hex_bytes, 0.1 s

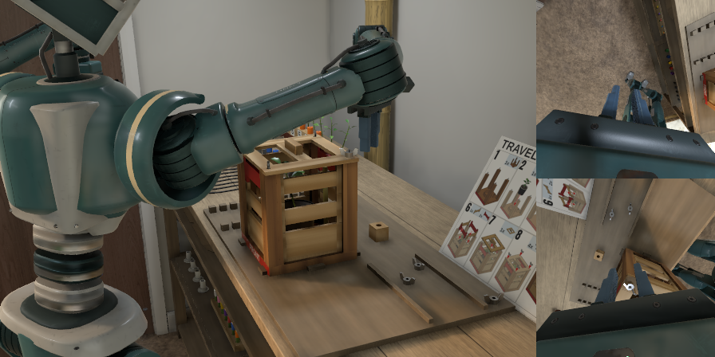R 195 349 1188, -1 100 0, -56 0 -83, 29. L -470 309 1441, 0 100 -1, 94 0 -34, 22. Base. Camera 638, -1 33 94, 100 4 0

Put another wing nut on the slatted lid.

87E82E8A67FF7FD84EBBA800800800800800800CBA800800800
